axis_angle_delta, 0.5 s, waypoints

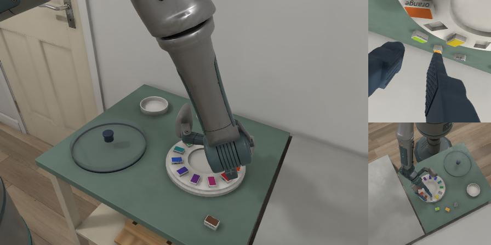R 434 -535 859, 83 -7 -56, 9 100 1, 32. Base. Camera -150 -476 1336, 79 9 -60, 14 -99 4

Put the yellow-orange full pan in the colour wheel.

position: 15.5 3.3 -2.5; rotation: -0.04 0.05 1.00 20.8
base: 0.0 0.0 0.0
